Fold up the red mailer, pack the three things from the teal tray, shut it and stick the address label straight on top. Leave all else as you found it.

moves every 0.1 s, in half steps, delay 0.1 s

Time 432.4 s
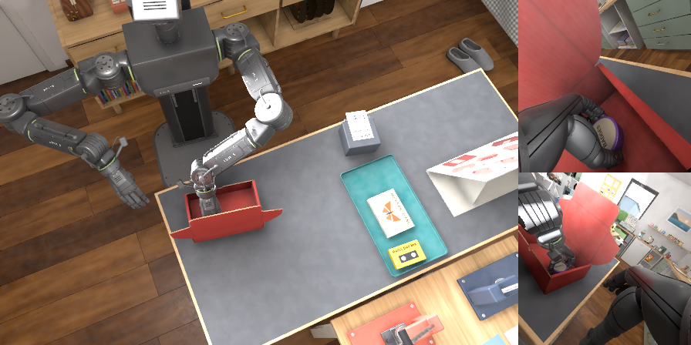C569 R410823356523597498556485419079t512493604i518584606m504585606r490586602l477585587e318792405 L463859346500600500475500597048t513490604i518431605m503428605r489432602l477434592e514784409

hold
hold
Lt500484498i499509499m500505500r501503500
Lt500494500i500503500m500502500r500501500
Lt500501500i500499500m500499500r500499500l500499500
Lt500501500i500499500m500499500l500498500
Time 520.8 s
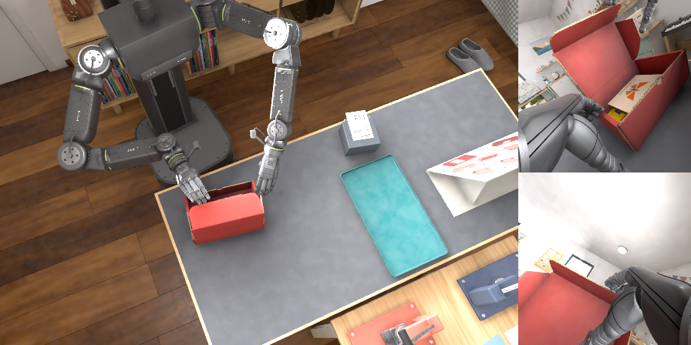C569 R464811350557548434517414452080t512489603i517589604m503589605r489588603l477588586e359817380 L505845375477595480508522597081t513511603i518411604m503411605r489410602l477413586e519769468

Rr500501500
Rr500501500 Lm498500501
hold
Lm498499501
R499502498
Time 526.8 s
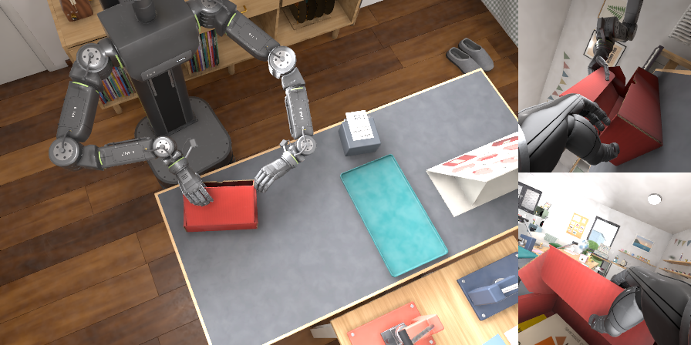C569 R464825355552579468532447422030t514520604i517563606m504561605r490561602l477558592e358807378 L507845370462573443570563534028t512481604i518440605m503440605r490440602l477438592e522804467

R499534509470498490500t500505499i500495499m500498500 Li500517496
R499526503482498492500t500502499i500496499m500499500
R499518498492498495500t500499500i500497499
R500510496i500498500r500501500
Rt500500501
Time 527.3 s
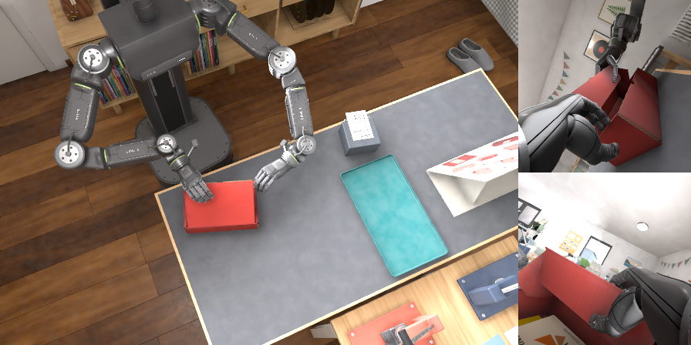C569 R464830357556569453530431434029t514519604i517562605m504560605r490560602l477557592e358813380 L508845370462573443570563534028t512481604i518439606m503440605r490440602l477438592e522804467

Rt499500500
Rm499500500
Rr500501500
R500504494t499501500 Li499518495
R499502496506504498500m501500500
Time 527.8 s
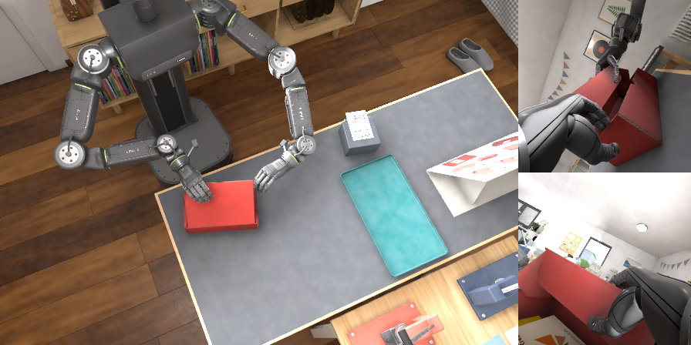C569 R464830357556568453529431434032t515517604i517562606m503561605r490561602l477557592e358814380 L508845370462573443570563534028t512481604i518440606m503440605r490440602l477438592e522804467

R494498507520522501500t498501500
R495498521527532503500t498501500e542546509
R496504529519526504500i500499500e541596534
R493514531503516503500e525624553 Li499518495
R490520525492508501500r500501500e509606552
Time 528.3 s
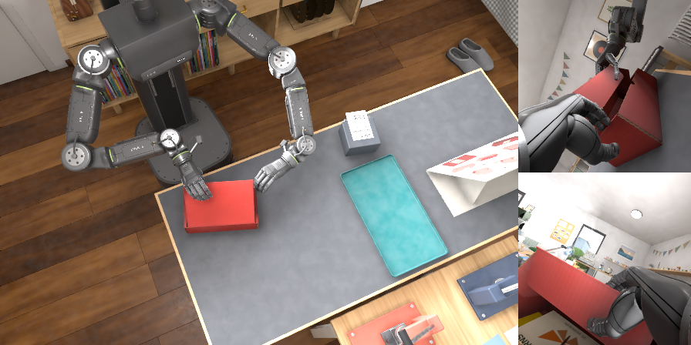C569 R464830360549574454521438424036t514514605i517563606m504563606r490562602l477558592e363819381 L507845370461573443570563533028t512481604i518440605m503440605r490440602l477438592e522804467

R491522521489504500500e503574542 Li499519495
R495522519493504498500
R498520518502502499500e503538525
R500516517518500502500r500501500l500499500e514558542
R500512511527500503500e526578561
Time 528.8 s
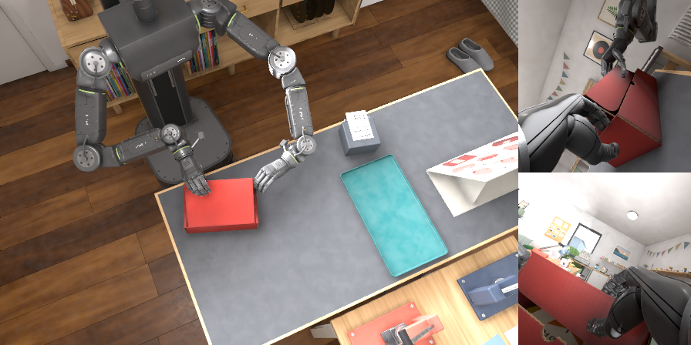C569 R462834365548572450518436426036t514514605i517563606m504563606r490563602l477559592e364835389 L507845371461573444570563533028t512481604i517440606m503440605r490440602l477438592e522804467

R498508505522500502500e523566555
R498506501i500498500
hold
Rm499496499 Li500518494
Ri500499499
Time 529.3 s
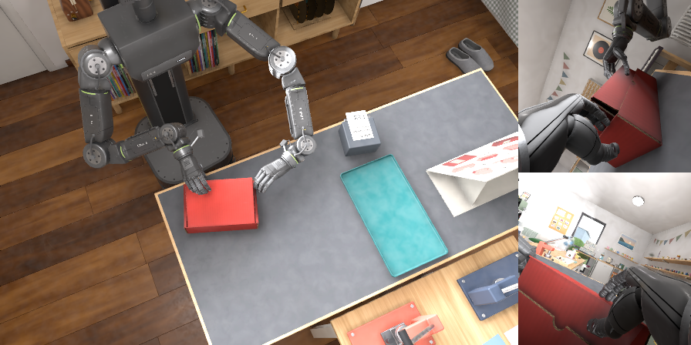C569 R462835367547578459519446418036t513514605i517561606m504564606r489564602l477559592e367845397 L507845371461573444570563533028t512481604i517440606m503440605r490440602l477438592e522804467

Li501518494
R500506500513494501500
R498510501529486502500t501506499i500499500
R496512501541478501500t500509499i500497500m500495499
R494514500546474502500t500510499l500499500
R494516500547472499500t499507499
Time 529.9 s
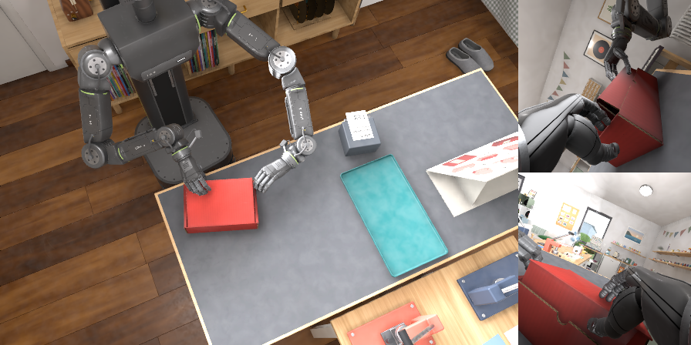C569 R462836367548583471525456414033t514516604i517559605m503563605r489564602l477558592e366844396 L507845370461573443570563533028t512481604i519440605m503440605r490440602l477438592e522804467

R494518500544472498500t499503499i500501500m500496500 Li499518495
R496518500540478498500t499501500m500497500
R498520501533486498500m500499500r500500501
R501520502526494501500t499498500i500502500m500501500r500498501l500506500e493492494
R503520501520498501500t499497500i500503500m500503500r500496500l500507500e493490492
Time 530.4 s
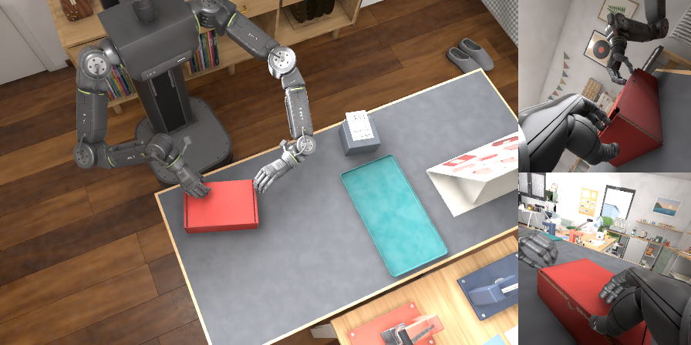C569 R461840368551586505540481410027t513519604i517559605m503560605r490566602l477557592e361841394 L507845370462573443570563534028t512481604i518440605m503440605r490440602l477438592e522804467

R502516499513500501500r500495500e495490491
Rr499494500
Li499518495
Rr499493500
Rr498492500
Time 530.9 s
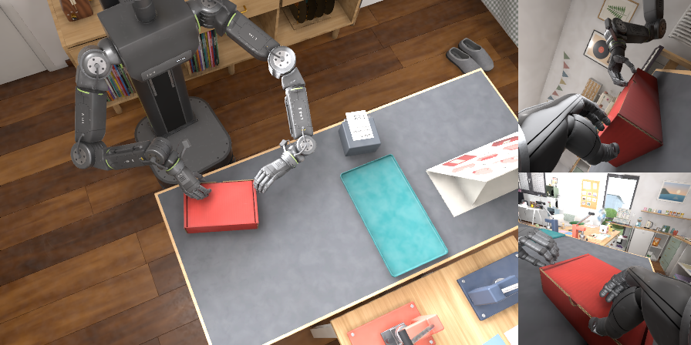C569 R460841368551585512540489409033t512516604i518562605m503562605r491566602l477564592e360839393 L507845370462573443570563534028t512481604i518440605m503440605r490440602l477438592e522804467

hold
Rr498491500
hold
R500506504r498490500 L504508500i499519495
R494484511e489474483 L512486508
R486458520r498489500e477448468 L521462522
R474432532e466424457 L532440543
R464422540r500502500e463422461 L530428555i501492502
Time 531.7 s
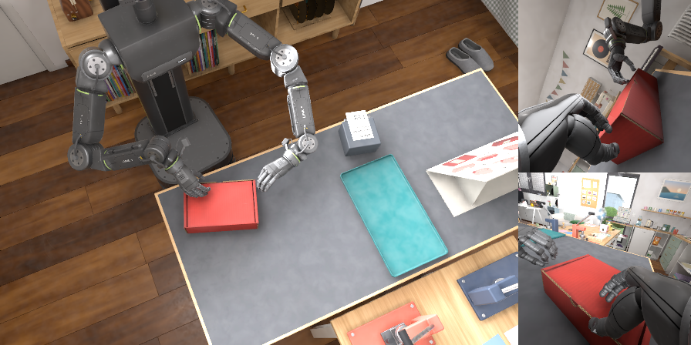C569 R460838370551585513540490409033t512516604i518562605m503563605r489556602l477564592e359836391 L510843372462574444571562534019t512481604i517457601m503440605r490440602l477438592e523803469

R470442533r500505500e473444474 L520446546i501484504
R481470518r501506500 L508470527i501485504
Rr501504500 Li501491502
hold
hold
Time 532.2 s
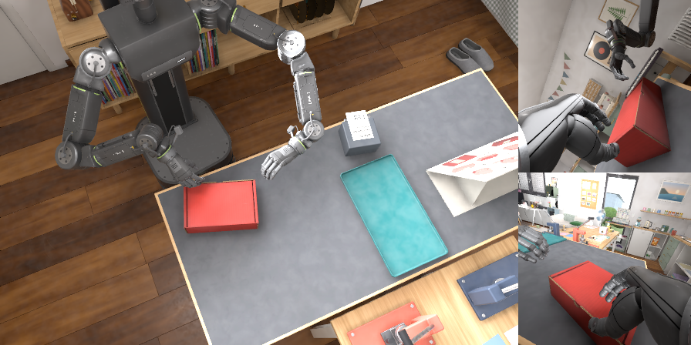C569 R455829374551585513540490409033t512516604i518562605m503563605r490562602l477564592e354826386 L513835378463574444571562534027t512481604i518441605m503440605r490440602l477438592e529796477

hold
hold
R498498505
R498496505 L497498503
hold
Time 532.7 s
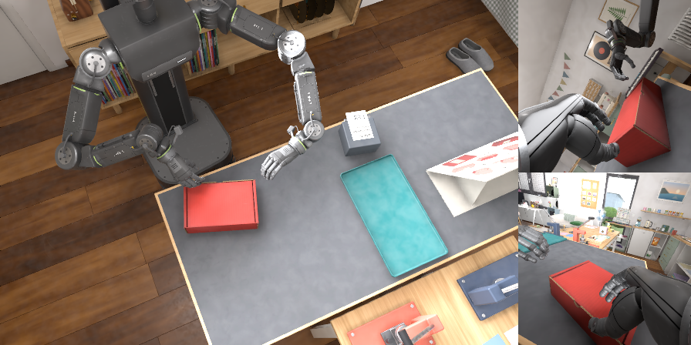C569 R455829374551585514540490409033t512516604i518562605m503563605r490562602l477564592e354826386 L513835378463574444571562534028t512481604i518440605m503440605r490440602l477438592e529796477

hold
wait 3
Lt500503501i500496501m500498501r500501499
Lt500512502i500487502m500491502r500511494l501504499
Lt500522501i501477501m501480502r501522481l503518491
Lt500524499i502477498m502479501r502524465l506529474
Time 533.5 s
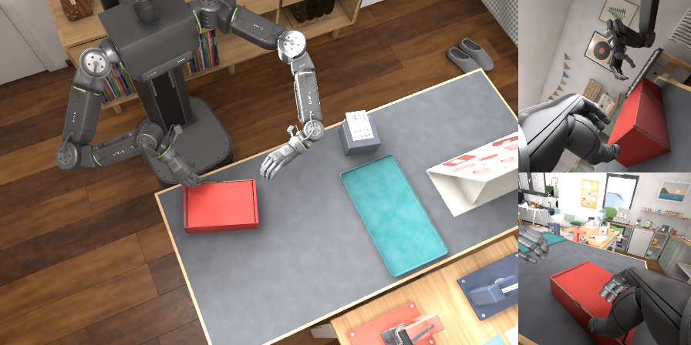C569 R455829374551585514540490409033t512516604i518562605m503563605r490562602l477564592e354826385 L513834378463574444571562534036t512485605i518435607m503437606r490443601l477439592e529796477

Lt500518497m502480498r502514462l504522466
Li501493498m501488498r501505477l502510469
hold
Lr500500498l500500494
R497500499498498501500t500499500i500502500m500501500r500502500l500502500 L503498507500498500500t500494501i500503500m500502499r500499496l500499498
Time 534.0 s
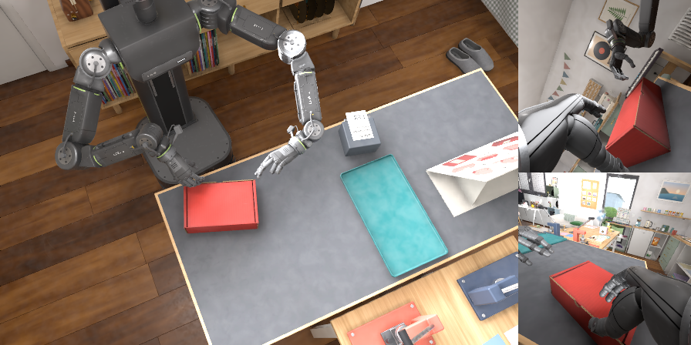C569 R455829374551585514540490409033t512516604i518562605m503563605r490562602l477564592e354826385 L513835379463574444571562534081t512510603i520412605m505411606r492467559l482468552e529796477

R494498483496484506500e481470490 L530502538497488503500t500488501i500509501m500508500
R486498465492468512500e471450486 L560506573493476509500t500485501i500513501m500512500
R480494448489456515500 L584508601490466513500t500488500i500512500m500512500
R478494442488452518500 L593510612489462515500t500489500i500511500m500512500
R477492440485450517500 L594510616489462515500t500487500i500510500m500512500
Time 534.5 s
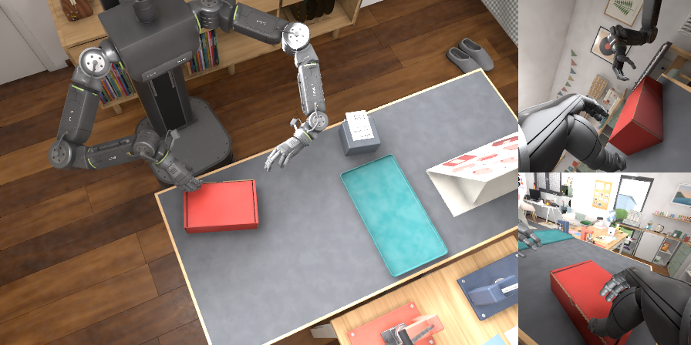C569 R453829370544588517553490416035t512516604i518564605m503563605r490564602l477566592e350820384 L521835387466571438564565540059t512495605i520425606m505422605r492466555l482467550e533797490

R476494438486448518500 L593512614489462515500t500486500i500511500m500512500
R476496438486448518500 L593510614489462515500t500495500i500511500m500512500
R477496440488448518500 L593510612489462515500t500497500i500506500m500505500
R478496442488450518500 L593510614489462515500t500497500i500504500m500505500
R476496443486450518500 L593510612489462515500t501495499i500503499m500502499
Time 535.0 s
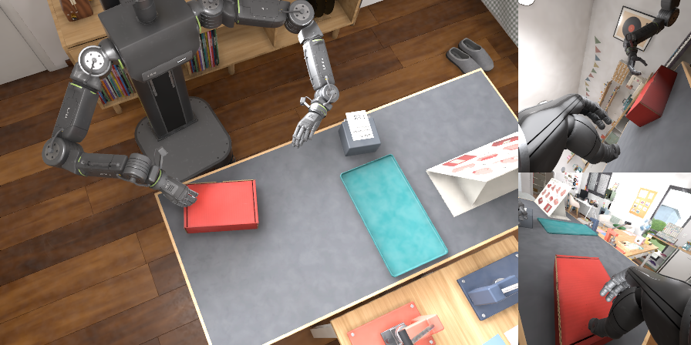C569 R448828357525595521581492442035t512516604i518564605m503563605r490564602l477566592e350813382 L541837410478562425544575550029t512482605i520440606m505439605r492466555l482467550e535801516

R476498443486448518500e536464482 L591510613491462514500t500499500i500502500m500502500
R477498447485452517500e533454481 L591510613491462514500t500496499i500503499m500503499
R483496462489464511500 L591510613491462514500t501489498i499506499m500506499r500500498l501500498
L593510612489462515500t500501500i500499500m500500501r500501500l501500500
L592510610489460515500t500504501m500498501r500500501
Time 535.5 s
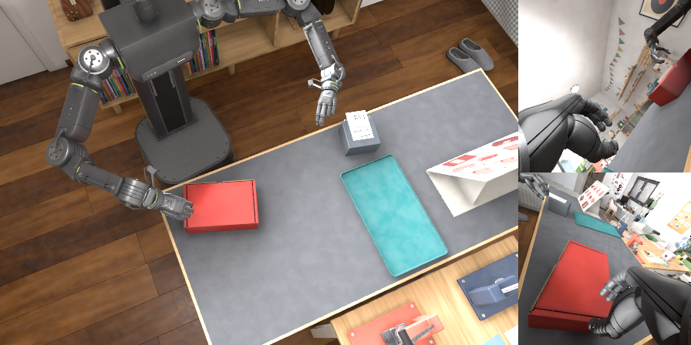C569 R444828346506598518596499473035t512516604i518564605m503563605r490564602l477566592e356807378 L561839433494555417521582553018t513475604i520445605m505444604r492466555l482467550e532801533

L592510610489460515500r500500501l500500501
L591510608491460514500
L589512597490464513500
L578514551491470510500e505508485
L562516504495478508500
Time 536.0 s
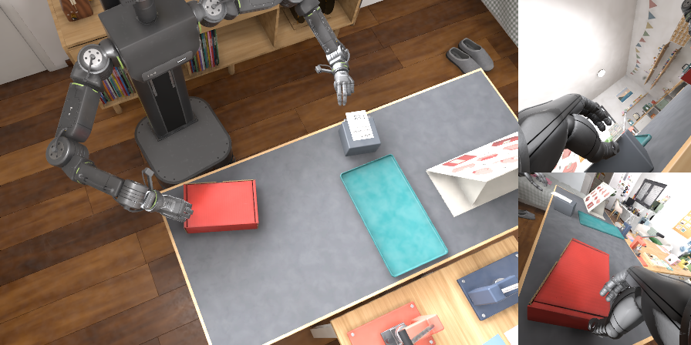C569 R443828345505598517597499476035t512516604i518564605m503563605r490564602l477566592e356806378 L581841455511549414498587549024t513479605i520442605m505442605r492466555l482467550e529800541

L537512479
L516506481499494503500
hold
R496498501
hold
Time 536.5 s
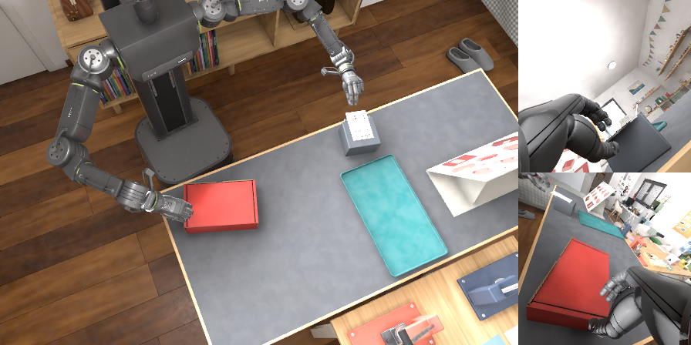C569 R443828345505598517597499476035t512516604i518564605m503563605r490564602l477566592e356806378 L589844455518547414490588546024t513479605i520442605m505442605r492466555l482467550e530802536

hold
hold
hold
R497500499 L497498497
R497500497
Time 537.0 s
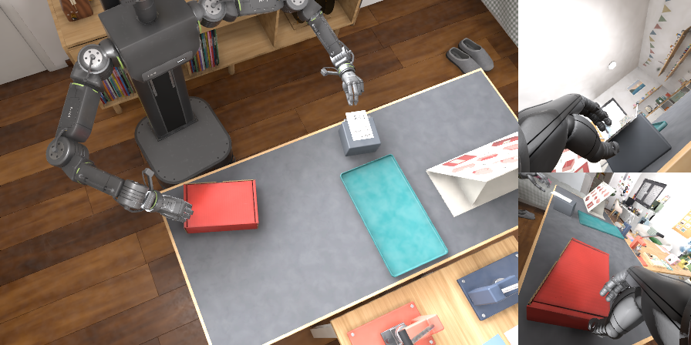C569 R443828345505598517597499476035t512516604i518564605m503563605r490564602l477566592e357806378 L589844455518547414490588546024t513479605i520442605m505442605r492466555l482467550e530802536

hold
hold
hold
hold
L504500481
L510502464
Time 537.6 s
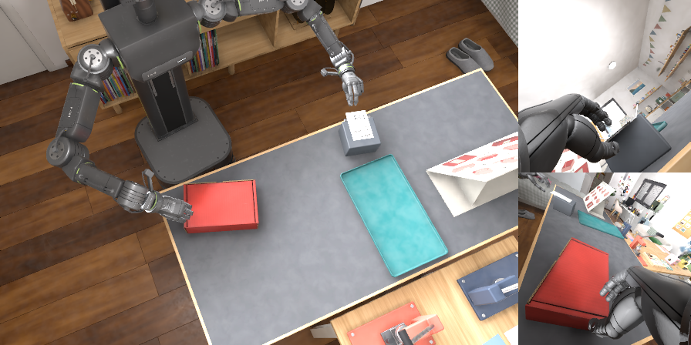C569 R443828344505598517597499476035t512516604i518564605m503563605r490564602l477566592e357806378 L589844454518547414490588546024t513479605i520442605m505442605r492466555l482467550e531802536

L512504454
L511502455
L507500463
L505498468
L503498480
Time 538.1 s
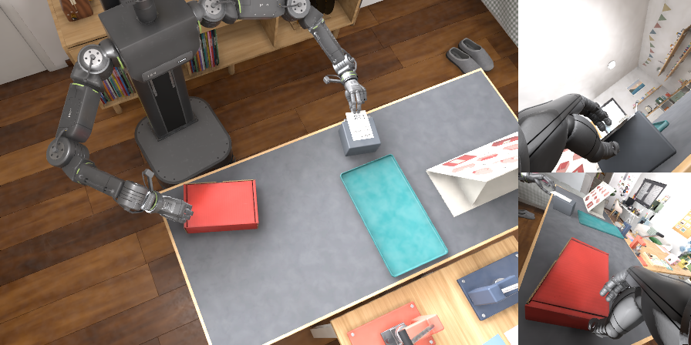C569 R443828344505598517597499476035t512516604i518564605m503563605r490564602l477566592e357806378 L592845446518547414490588546024t513479605i520442605m505442605r492466555l482467550e532805529

hold
hold
hold
L496496501
hold
hold
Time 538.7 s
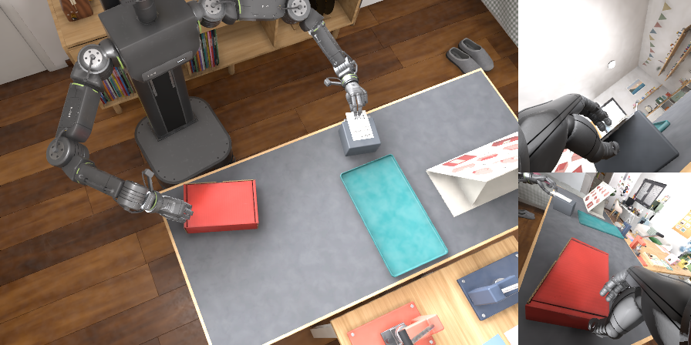C569 R443828344505598517597499476035t512516604i518564605m503563605r490564602l477566592e357806378 L592845444518547414490588546024t513479605i520442605m505442605r492466555l482467550e532806527

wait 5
Lt500494500i500505500m500505500
hold
Lt500494500i500505500m500506500
Lt500495500i500505500m500506500
Lt500495500i500505500m500506500
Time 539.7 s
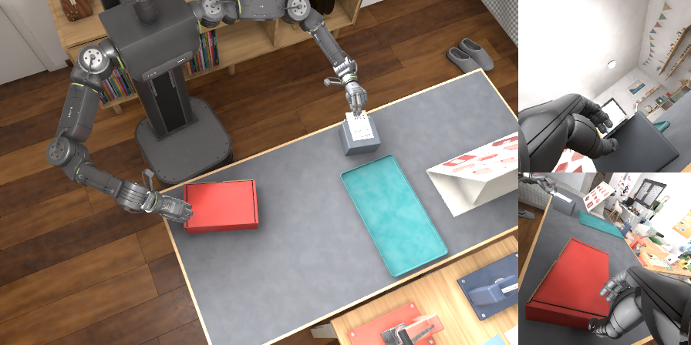C569 R443828344505598517597499476035t512516604i518564605m503563605r490564602l477566592e357806378 L592845444518547414490588546014t513474605i520447605m505447606r492466555l482467550e532806528

Lt500495500i500505500m500506500
Lt500495500i500505500m500506500
Lt500495500i500505500m500501499
Lt500497499i500501499m500503498
L498500501t500494497i499503498m500505497r500500499l500500499
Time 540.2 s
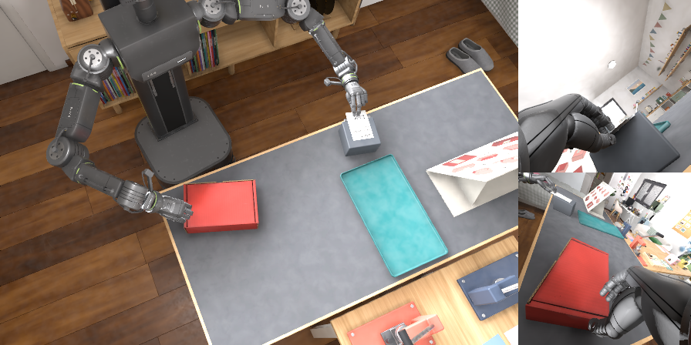C569 R443828344505598517597499476035t512516604i518564605m503563605r490564602l477566592e357806378 L592844444518547414490588546002t513468605i520453606m505453607r492466555l482467550e532806528

Lt501492497i499504498r500500497l500500498
hold
Li499504499m499506498l501500498
Lt500492497i499505498m499507497r500500498l501500498
Lr500500498
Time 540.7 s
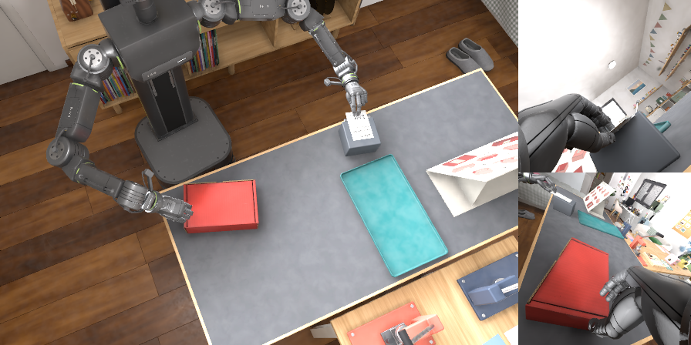C569 R443828344505598517597499476035t512516604i518564605m503563605r490564602l477566592e357806378 L592844444518547413490588546000t513466604i520454605m505453606r492466552l482467547e532806527

Lr500500498l500500498
Lr500500498l500500498
Lr500500498
L498492501r500500498l500499498
L498478501
L499462503
L497448503r500499499l500499499
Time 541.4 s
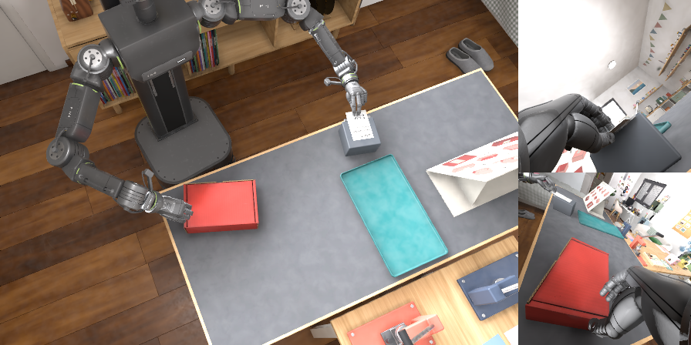C569 R443828344505598517597499476035t512516604i518564605m503563605r490564602l477566592e357806378 L592843444518547414490588546000t513465604i520454605m505454605r492466549l482466544e532805528

L498434505
L497420503
L493414498
L486416492i499503499r499499499
L466432479
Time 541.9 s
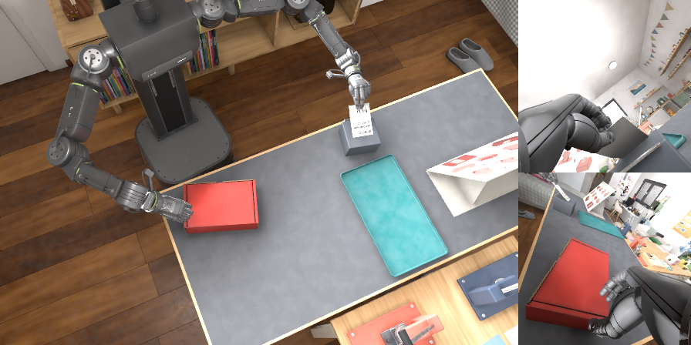C569 R443828345505598517597499476035t512516604i518564605m503563605r490564602l477566592e357806378 L592831444518547414490588546000t513465604i520455604m505456605r492466548l482465543e532800534

L440454461
L417474446499502498500
L402488435500504500500
L396494431500504500500
L393496428500504500500
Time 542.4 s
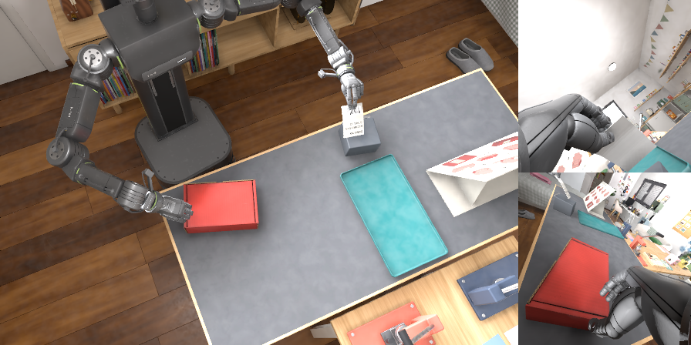C569 R443828344505598517597499476035t512516604i518564605m503563605r490564602l477566592e357806378 L581821436518547414490588546000t513465604i520455605m505456605r491465547l482465543e530797539

L393498428500504500500
L393496428500504500500
L394498430500504500500e512508470
L393496428500504500500
L393496428500504500500
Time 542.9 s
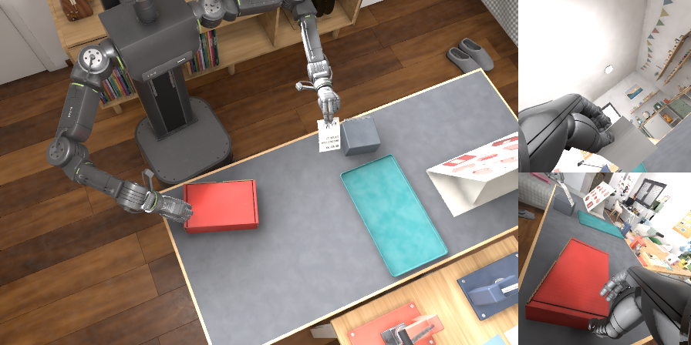C569 R443828344505598517597499476035t512516604i518564605m503563605r490564602l477566592e357806378 L559821421516547413491588546000t513465604i520455605m505456605r491465547l482465543e531798537

L393498428500504500500
L394498430500504500500
L394498430499504498500
L394496430
L394496430500504500500e511514417
